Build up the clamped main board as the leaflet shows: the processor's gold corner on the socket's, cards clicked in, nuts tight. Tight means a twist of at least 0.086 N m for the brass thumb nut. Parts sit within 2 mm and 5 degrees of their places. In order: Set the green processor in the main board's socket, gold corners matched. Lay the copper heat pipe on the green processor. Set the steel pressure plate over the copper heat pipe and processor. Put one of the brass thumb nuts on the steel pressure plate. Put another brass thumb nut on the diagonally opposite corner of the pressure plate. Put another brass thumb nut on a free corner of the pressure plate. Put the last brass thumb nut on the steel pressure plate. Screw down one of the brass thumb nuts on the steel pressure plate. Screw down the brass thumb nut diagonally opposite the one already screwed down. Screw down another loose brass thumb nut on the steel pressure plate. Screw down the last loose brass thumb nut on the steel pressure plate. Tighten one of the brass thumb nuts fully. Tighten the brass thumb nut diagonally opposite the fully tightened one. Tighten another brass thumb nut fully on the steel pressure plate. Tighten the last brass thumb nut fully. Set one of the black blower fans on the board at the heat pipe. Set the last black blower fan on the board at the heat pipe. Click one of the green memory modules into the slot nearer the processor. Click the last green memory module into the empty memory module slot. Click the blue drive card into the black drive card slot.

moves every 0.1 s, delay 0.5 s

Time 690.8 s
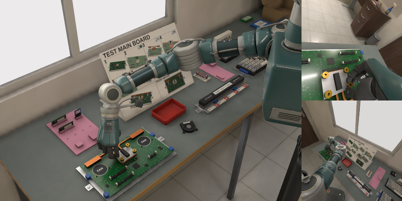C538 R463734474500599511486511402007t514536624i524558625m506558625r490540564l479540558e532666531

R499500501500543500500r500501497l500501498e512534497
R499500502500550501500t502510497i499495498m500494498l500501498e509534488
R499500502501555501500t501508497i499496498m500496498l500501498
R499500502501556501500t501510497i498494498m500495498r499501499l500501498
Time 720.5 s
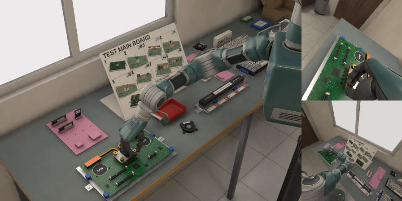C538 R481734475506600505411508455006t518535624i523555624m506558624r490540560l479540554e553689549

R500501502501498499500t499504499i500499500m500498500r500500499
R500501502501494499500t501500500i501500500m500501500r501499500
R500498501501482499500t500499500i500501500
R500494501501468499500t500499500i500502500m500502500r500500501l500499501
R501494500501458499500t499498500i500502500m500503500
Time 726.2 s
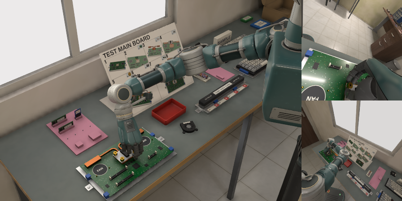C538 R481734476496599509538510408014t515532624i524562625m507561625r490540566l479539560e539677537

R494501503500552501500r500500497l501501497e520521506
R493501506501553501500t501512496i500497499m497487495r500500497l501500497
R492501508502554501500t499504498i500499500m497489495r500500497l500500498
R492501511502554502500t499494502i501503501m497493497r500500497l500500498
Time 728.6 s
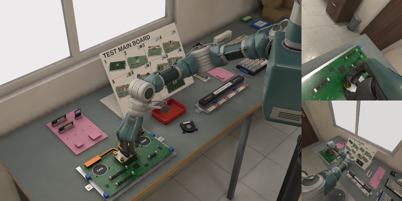C538 R481732476502599510461510409019t513529624i524563625m507563625r490540566l479539559e549682549

R501499499500497500500
hold
hold
R500500499501503500500t500502500i500499500m500499500
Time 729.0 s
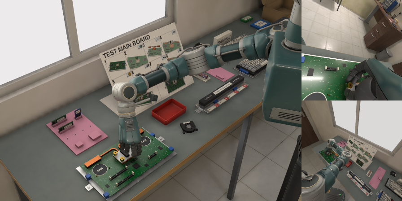C538 R481734476496599510530511405017t515531624i524563625m506563625r490540566l479539559e540678538

R500500499501507500500t500505500i500495500m500496500
R500500499500515500500t500505500m500495500
R500500499500524500500t500501500i500495500m500495500
R500501499500537501500t500503499i500500499m500500499
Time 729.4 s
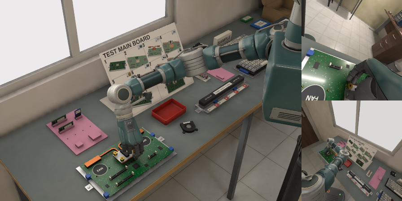C538 R481734476495599509542510410017t515531624i524563625m506563625r490540566l479539559e539677536

R500500499500547501500t501509497i499498499m500499499r500501498l500500499e520509528
R500500500500551501500t502514495i499496498m499497498r500500497l501500497
R500500499500551500500t502514495i499494498m499496498r500500497
R499500499500551500500t503511497r500500497l501501497
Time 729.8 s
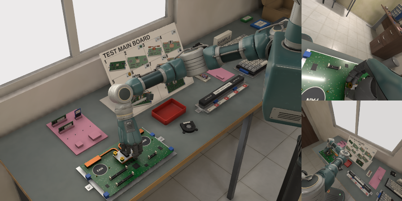C538 R481734475496599510532511406011t515533625i524559625m507560625r490540566l479539559e540678537

R496501500500552501500t506513496i499498499r500500497
R497503500500553500500t504513496r500500497l500500498
R498502501500553500500r500500497l500500498
R499501501501537500500t500513495l500500498
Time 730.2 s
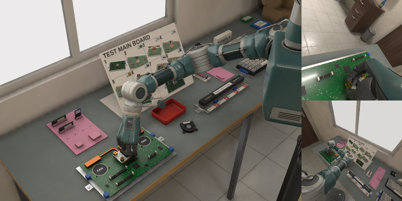C538 R481734476501599511472511405008t514536624i524558625m507559624r490540564l479539558e547682548

R499501500501517500500r500501497l500501498
hold
hold
R499500500501497500500t499511497l500501499
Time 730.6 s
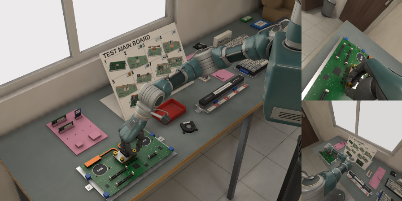C538 R481734475506600506415508447006t517535624i523556624m506557623r490540561l479540555e553688549

R499500500501492500500t500505499i500499500m500499500l500500499
R499496500501479500500t500499500i500501500m500501500l500500501
R499493499501465499500r500500501l500499501
R500494499501456499500t500499500i500502500m500502500
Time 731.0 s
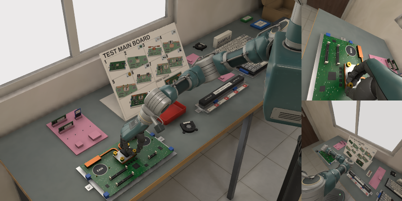C538 R481734475507600503403507478007t516535624i523556624m506557623r491541557l479541552e554692545

R501497499501452499500
R501499499500450499500i500501500
R501499499500450499500
R501501499500450500500i500499500
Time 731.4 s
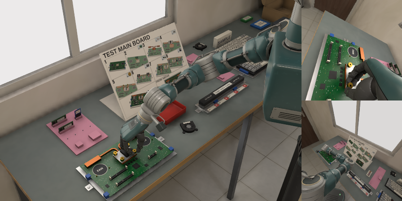C538 R481734475506600504407508465008t517534624i523557624m506557624r491541557l478541552e553690547

R502503499500450500500
R502504499500450499500
R502504499500453499500
R501503499500470500500
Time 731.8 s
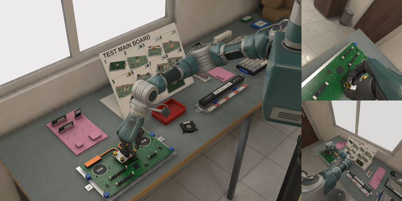C538 R481732476504599510448510415011t516533624i523559624m506559624r491541558l478540553e549682550

R501501499500488500500
hold
Rt499501499
R501500499500501500500t498500500i500500501m501500502r499499508l501499507
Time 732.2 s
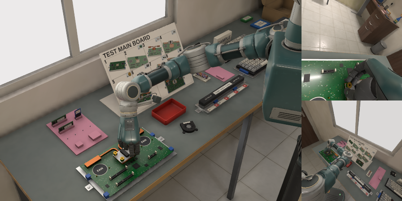C538 R481733476497599511516511402011t516533624i523559624m506559624r491541558l478540553e541678541

R501500499500503500500i501498501m501498501
R501499499500507500500t499499500m501497501
R500500499500515500500t500504500i500499500m500499500
R500500499500524501500t501510498i499498499m500498499r500501499l500500498
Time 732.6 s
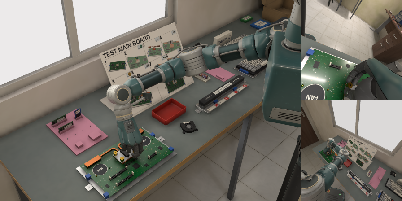C538 R481734476495599510542511410011t517532624i523558624m506559624r491541558l478540553e538676535

R500500499500537501500t501511497i499497498m499497498r500500497
R500500499500547500500t501511497i499495498m500496498l501500497e519509527
R500499499500551500500m500495498r500500497l501501497
R500500499500551501500t501511497i499494498m500495498r500500497e521516515
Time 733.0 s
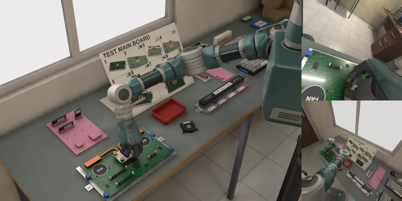C538 R481734476496599510538511408011t515532624i524557625m507558625r490540565l479539559e539677537

R499500499500551501500t501509498i499496499l500500498e521523505
R497500501500552500500t504512496r500501497l500500498
R497502502500553500500t506515495m498494498l500500498
R499502501500552500500t503515495i499496499r500501497l500501498
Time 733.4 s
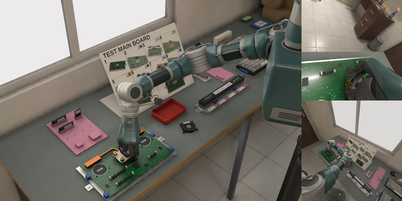C538 R481734476500599511490511401007t515535624i524557625m506557625r490540563l479539557e545680546

R500501501500537500500t500514495l500501498
R499501500501517500500m500495497r500501498
hold
hold
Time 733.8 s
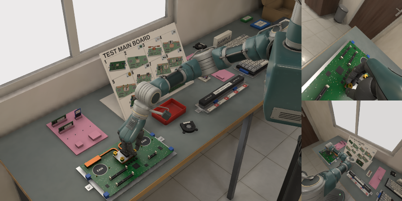C538 R481734475505600507427509433007t514534625i523555624m507557624r490540560l479540554e553688549

R500501501501497499500t500513496i499498499m500496499r500501499l500501499
R500500500501492499500t500505499i500499500m500498500
R500497500501479499500t500499500i500501500m499500500r500499500l500500501
R501494500501465499500t500499500m500501499r500499501l500499501
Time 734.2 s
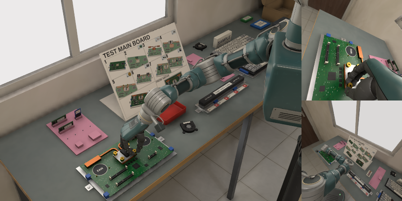C538 R481734475506600502403507477006t516534624i523555625m506556625r490541557l478541552e555694544

R501494500501456499500t499499500i500501500m500502500
R501496499500452500500t499498500i500501500m500503500
R502499499500450499500i500502499m500503500
R502500499500450499500
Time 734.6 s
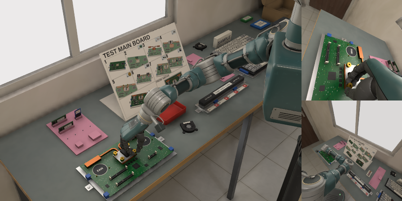C538 R481734475507600503404507473007t516534624i523555625m506556625r490542556l478542551e555693545

R502501498500450499500
R502503498500450500500
R502504498500450500500
R501504499500453499500i500502501m500501501r500500502l501500502
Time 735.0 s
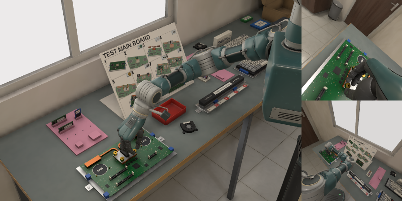C538 R481732475504600508433509426011t516532625i524558625m506558625r490541557l478541552e552686550

R501503499500470499500m500502501r500498503
R501501499500488500500i500502501r500499506l501499505
Rr500499504l500499503
Ri500501500r500499503l500500503
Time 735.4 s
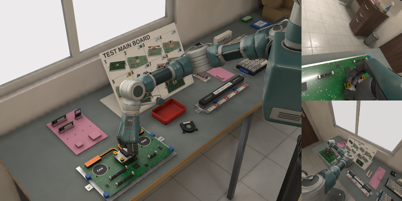C538 R481733476499599511498511401014t515530625i524560624m506560624r490541557l478541552e544681544

R501499499500501500500t500504500i500497500m501498500r500500504l500499503
R501500499500503500500t500506500i500495500m501495500
R501500499500507500500t500506500i500495500m500495500
R501500499500515500500t500502499i500499500m499500500
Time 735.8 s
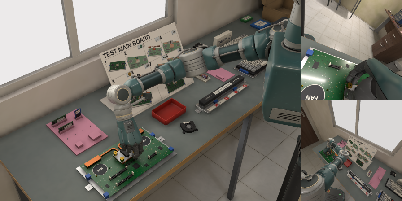C538 R481734475495599510542511410016t515530625i524561625m506562625r490540560l478541554e539678535

R501500499500524500500t500507498i499498499m499499499r500501499
R500500499500537500500t501513496i499496498m500497498r500500497l501500497
R500500498500547501500t501513496m500496498e520509527
R500499498500551501500t502509497r500500497
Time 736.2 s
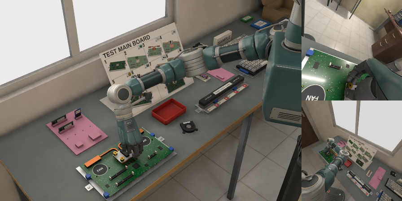C538 R481734476495599510540511409012t515533625i524560626m507560625r490540566l478539559e539678536

R499499498499551500500t502511496i499495498m500495498r500500497l501501498
R498500499499551500500t502509497r500500497l501501498
R497500501500552500500t504513496r500500497l500501498
R498502501501553500500t504515495i500498500m499495498r500500497l500500498
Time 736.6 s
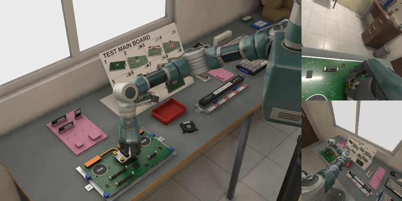C538 R481734476499599511507511401008t514535624i523557625m506559625r490540565l478539559e543681542

R499502501501552500500l500500498
R499501500500537500500t501515495r500501497l500501498
R499501500500517500500i499496499m500495498
hold
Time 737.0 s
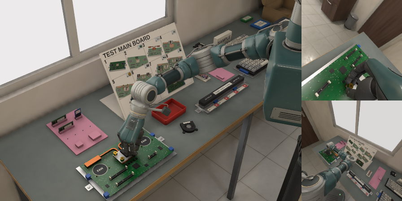C538 R481734475504600508440509420006t513535624i523554624m507558624r490540561l479540555e551685550

Rt500515495i499497499r499501499l500501499
Rt500513496i499498499
R499500500502498499500t500505498i500499499m500498499r500501500
R500500500502494499500t501500500i500501500m500501500r501499500l500499501
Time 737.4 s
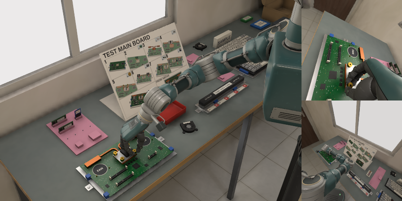C538 R481734475507600502404507474006t516535624i524555625m506558624r491540558l479540553e554692546

R500497500501481499500t500499500
R501494500501468499500t500499500i500502501m500502500
R501494499501458500500t500498500i500502500m500503500
R501497499500452500500i500503500
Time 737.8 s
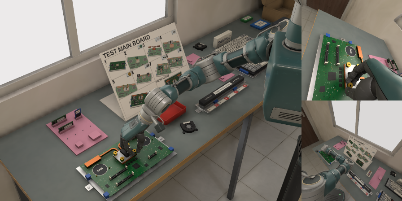C538 R481734475506600502403507478006t516535624i523555625m507558624r490542556l478542551e554692545

R501498499500450499500m500501500
R501499499500450499500t499499499i500503500m500501500r500499502l501499502
R502501498500450500500t499499500i500503501r499501505l501499504
R502503498500451500500i500502500m500501501r499500505l500499503
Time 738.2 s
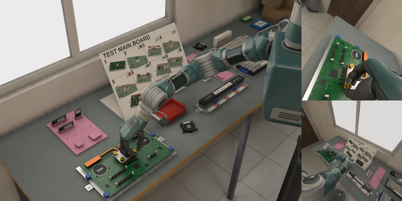C538 R481732475506600506415508448011t516533625i524557625m507559624r491541557l478541552e553689548

R502504499500451500500i500502500m500501501
R501504499500452500500i500501500r500500502l500500502
R501503499500466500500r500500502
R501501499500485500500r500500502
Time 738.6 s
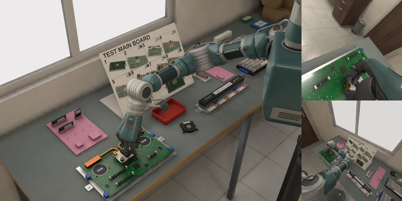C538 R481732476502599510469510405015t516531624i524560625m507561624r491540558l479540553e548681549

Rr500500502l500500502
Rr500500502
Rt500503500i500498500m500498500r500500502l501499502
R501500499500502500500t500506500i500495500m500495500
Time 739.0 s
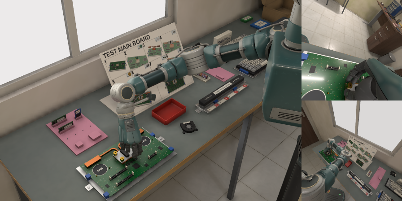C538 R481734475495599510535511407017t515530625i524563625m507563625r490540562l478540556e540678539

R501500499500505500500i500495500m500495500
R501499499500513500500t500501500m500498500
R500500499501522500500t500505498i500499499m499497498r500500499l500500499
R499500499501534500500t501510496i499498498m499495497r500500497l500500498
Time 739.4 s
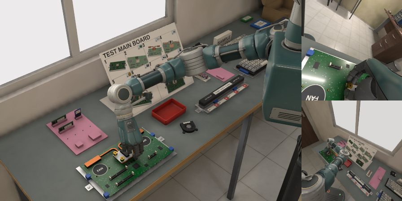C538 R481734476495599509541511410017t515530625i524563625m507563625r490540565l478539559e538677536

R499500499500545500500t501515495i499496498m499491496l501500497
R498500500500551501500t502515495r500500497e519508526
R497500501500552501500r500500497l501501497
R495501502501553501500r500500497e520519508
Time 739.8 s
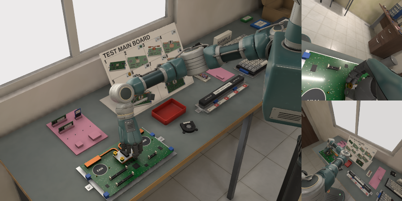C538 R481734475496599510529510405012t515533625i524558625m507561627r490540566l479539560e540678538

R493501505501554501500r500500497l500500498e519525498
R492501507502555502500t499505498r500500497l500500498
R492501511503555502500t499495502i500503501m497493497l500500498
R492500513503541502500t499494502r500501498l500501499
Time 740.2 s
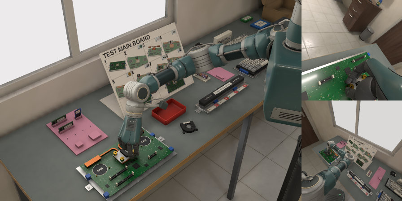C538 R482734475503599510468510406009t515536624i523554623m508566627r490540563l479539557e547682547

R495502511501521501500t500498501i500500501m498499500r499502500
Rt496504499i500496499m499495498l500501500
Rt494507498i500495498m500495498r499502499l500501499
Rr500501499
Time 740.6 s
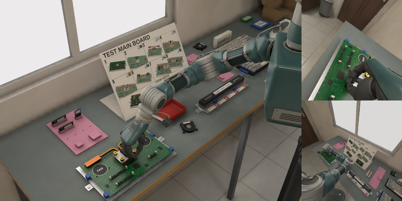C538 R483734471508600504413509451000t516545621i523555624m509562626r491540559l479539554e553690547

R501503504502498499500t493503499i499499499m500497498l501500500
R501503504502495499500t492495501i500503501m500501500r500498503l501498502
R501500504502483500500t491489502i500506501m500505500r500497505l501498505
R501496503501469500500t491487503i501506501m500505501r500499507l500499504
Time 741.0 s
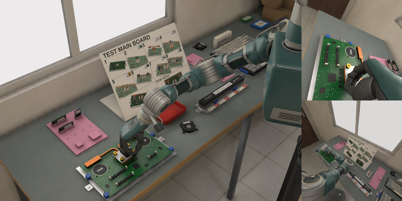C538 R480733474507600502403507477000t524543622i523555624m506557624r490542558l479541553e555694544

R501495503501458499500t490487503m500505501r500500505l500500503
R501498501501453499500t492490502m500502501l500500502
R501499499500450500500t498497500r500500502l500500502
R502499498500450500500t501501500
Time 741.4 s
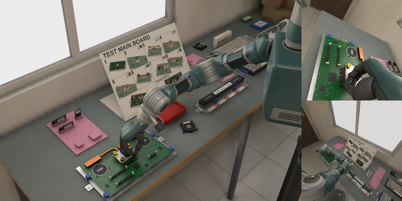C538 R481733474507600503404508472000t523543622i523557625m506558624r490541559l479540554e555694544

R502500498500450500500l500500501
R502502498500450500500t502502500
R501504498499450500500
R502505499500451499500
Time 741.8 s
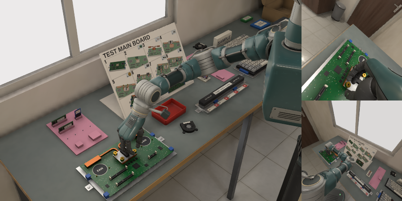C538 R481732476505599509436510424020t513528625i524562625m506563625r490540565l479539558e552687549

R501503499500465499500
R501501499500484500500
hold
hold
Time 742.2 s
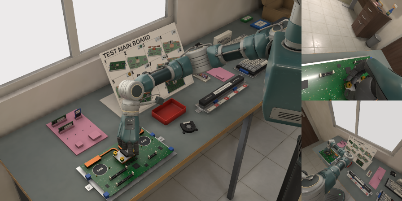C538 R481733476499599511503511401018t514530625i524563625m506563626r490540566l478539559e545681545

R501500499500500500500
hold
R501500498500501500500t500505500i500496500m500496500
R501499499500503500500t500506500i500495500m500495500
